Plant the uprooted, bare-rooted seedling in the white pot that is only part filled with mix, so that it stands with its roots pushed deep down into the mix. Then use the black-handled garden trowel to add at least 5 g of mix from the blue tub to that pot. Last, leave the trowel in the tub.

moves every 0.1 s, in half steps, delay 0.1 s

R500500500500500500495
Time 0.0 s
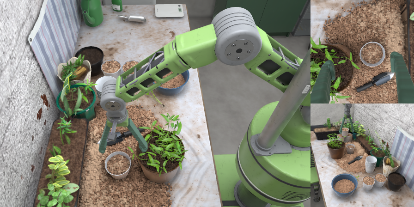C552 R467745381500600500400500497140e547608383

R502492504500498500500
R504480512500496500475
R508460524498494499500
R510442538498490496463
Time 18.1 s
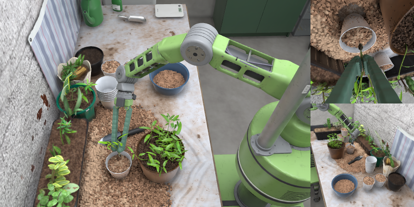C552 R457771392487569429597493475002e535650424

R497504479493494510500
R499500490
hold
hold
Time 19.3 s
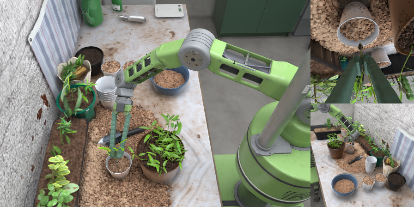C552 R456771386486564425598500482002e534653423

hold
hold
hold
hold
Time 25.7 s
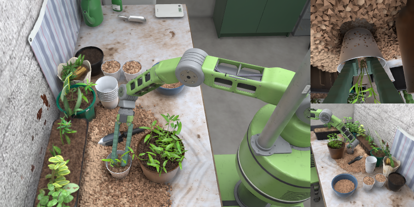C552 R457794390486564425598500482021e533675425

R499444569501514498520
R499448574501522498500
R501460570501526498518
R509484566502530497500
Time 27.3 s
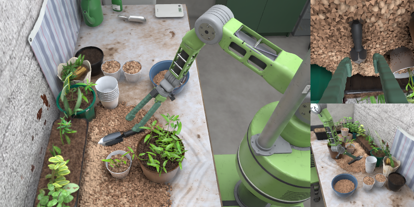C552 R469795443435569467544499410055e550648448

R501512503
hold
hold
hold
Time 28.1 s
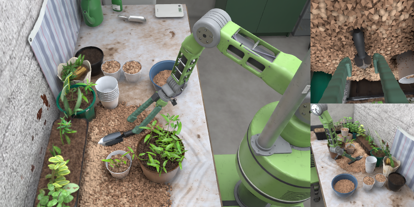C552 R470799444434569472538500408055e549650448

hold
hold
hold
hold
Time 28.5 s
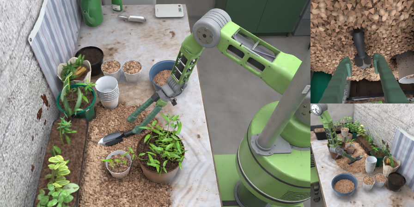C552 R470799444434569472538500408055e549650448

hold
hold
hold
hold
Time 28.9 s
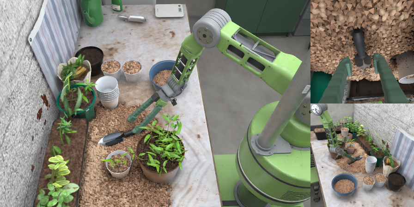C552 R470799444434569472538500408055e549650448

hold
hold
hold
hold
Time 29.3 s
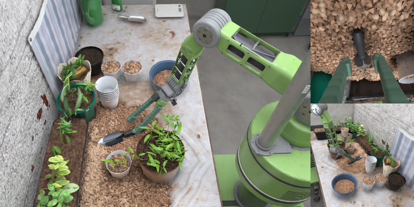C552 R470799444434569472538500408055e549650448

hold
hold
R497510498
R492522497500500500493
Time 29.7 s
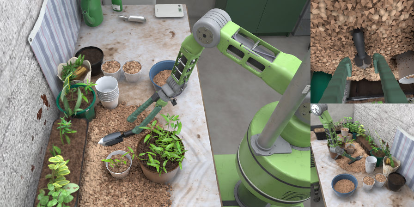C552 R470799444434569472538500408055e549650448

R488538497500502500500
R486548496
R488546497
R491536499
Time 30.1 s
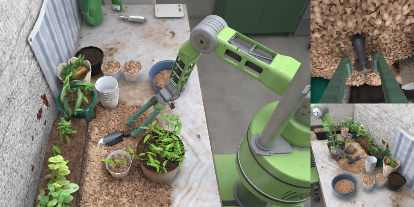C552 R467807443434569472538499407055e547658447

R494524498
R497514498
hold
R500502500
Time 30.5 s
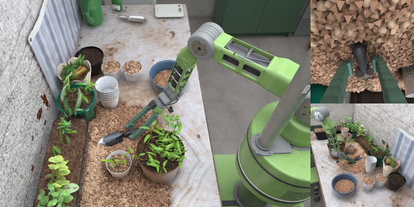C552 R466813442433569473537499407048e546664447

hold
R500502500500500500460
R500502500500500500460
R500500500500500500460
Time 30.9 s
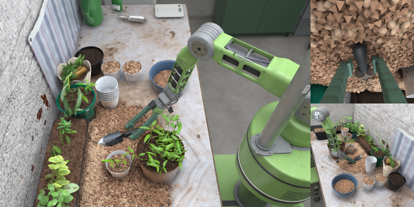C552 R466813442433569473537500407048e546664447

R500500500
R500500500500500500460
R500500500500500500463
hold
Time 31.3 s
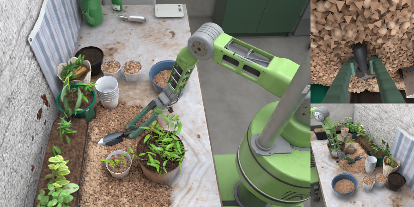C552 R466813442433569473537499407029e546664447

hold
hold
hold
hold
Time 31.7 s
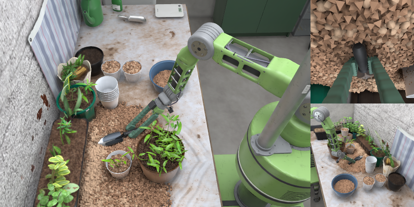C552 R466813442433569473537499407024e546664447

hold
hold
hold
hold
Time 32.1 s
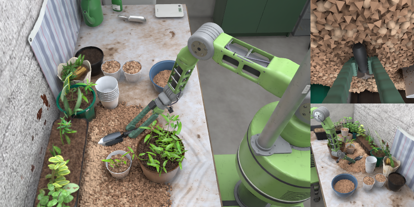C552 R466813442433569473537499407024e546664447

R502488501
R502474504
R506452509
R514434514501500498500
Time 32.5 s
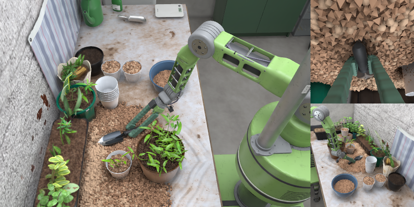C552 R466810443433569473537500407024e546661447

R526432529502500497500
R539440546502498494500
R551452561501498491500
R561462570502500489500
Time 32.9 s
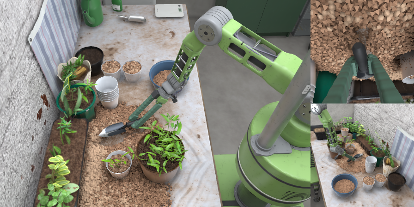C552 R472796449435571475537501407024e551647449

R565466575503500488500
R567464576503500488500
R567464576503500488500
R565464575505500489500
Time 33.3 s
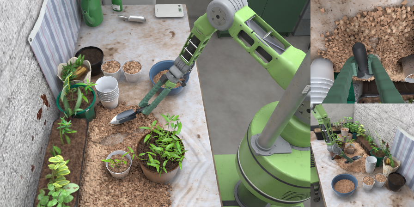C552 R486788465441577476537500407024e562636456

R564466577505500489500
R564466577503498488500
R566464578503498488500
R567464576506500487500
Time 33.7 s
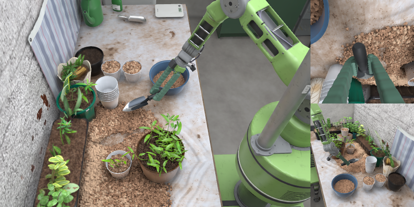C552 R500780482447582479537500407024e573629461

R565464575506500487500
R564464577505500489500
R566466578503500488500
R564466577503500488500
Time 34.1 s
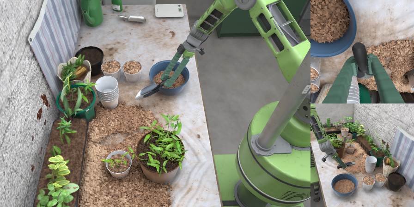C552 R515772499454587482537500407024e582623464

R564464577506500487500
R564466577507500486500
R567470576507500483500
R567474576507500483500
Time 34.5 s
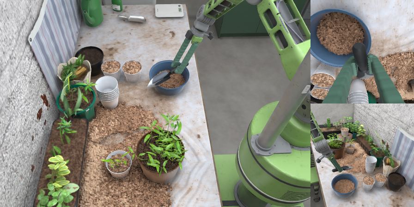C552 R530764516463592485537500407024e590621466

R567478579509500480500
R569480580510502478500
R567482579510502475500
R567488576511500473500
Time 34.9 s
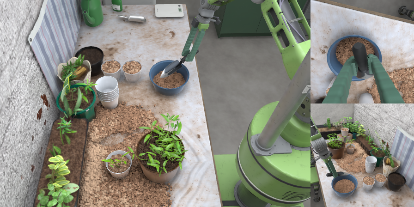C552 R545759533476597490537500407024e594622469

R557512562512500475500
R545534545511500476500
R529542525511500481500
R515538510506500487500
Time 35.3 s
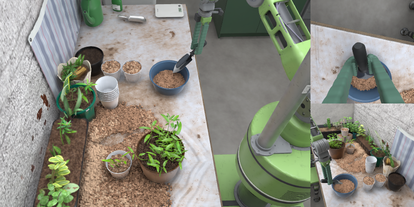C552 R558761546495600497537499407024e594628472

R504524501504498493500
hold
R498500499500500500500
R500498500
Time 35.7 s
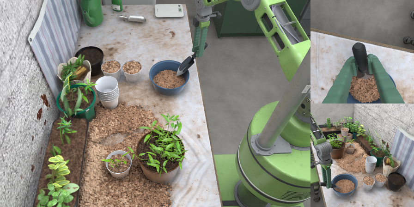C552 R560767548501600501537500407024e591631473

hold
hold
hold
hold
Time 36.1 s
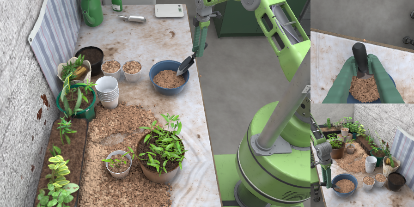C552 R560766548501600500537500407024e592631473

hold
hold
hold
hold
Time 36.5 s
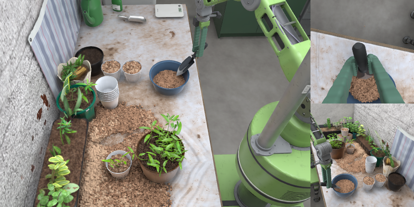C552 R560766548501600500537500407024e592631473

hold
hold
hold
hold
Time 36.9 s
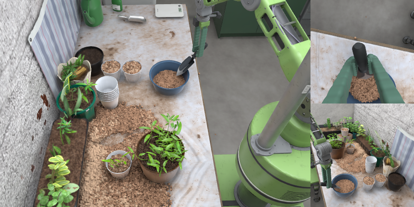C552 R560766548501600500537500407024e592631473

hold
hold
hold
hold
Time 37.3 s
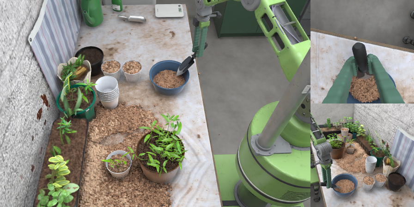C552 R560766548501600500537500407024e592631473

hold
hold
hold
R497504498
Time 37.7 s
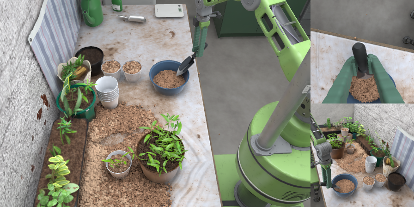C552 R560766548501600500537500407024e592631473

R492512497
R486522496
R481532492499500502500
R476544489499500504500
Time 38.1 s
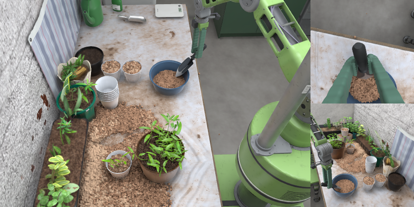C552 R558769547501600500537500407024e590633473

R469548489498500506500
R466550487497500512500
R463546487495500518500
R461544483490500525500
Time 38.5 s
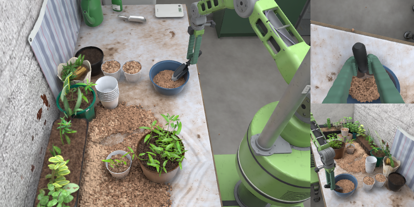C552 R552780545496600498537500407024e588640475

R455540482490500529500
R447536479490500529500
R447530479489500527500
R466518487488500528500
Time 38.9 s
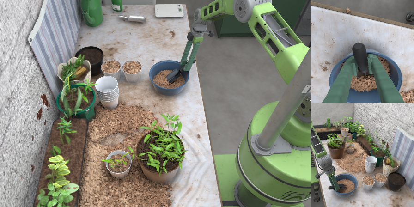C552 R542789540477597491537500407024e590648478

R489502495488502533500
R506492502487502534500
R514488504487500534500
R517488507487500534500
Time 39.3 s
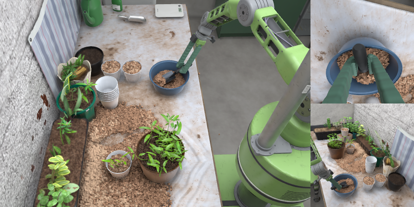C552 R538790539457589483537500407024e597656483

R520486509487500534500
R520484509488500533500
R520486509490502529500
R516490506493502522500
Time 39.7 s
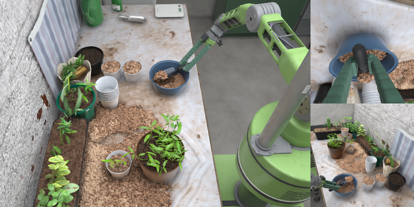C552 R542788540437573474537500407024e609668487

R511492502496500514500
R504496501
R502500501499500502500
hold
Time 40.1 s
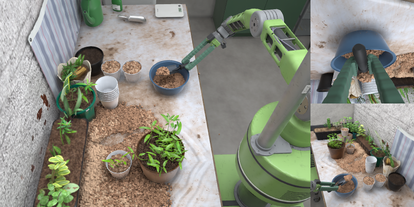C552 R544786541429565472537500407024e614674488

hold
R500498500
hold
hold
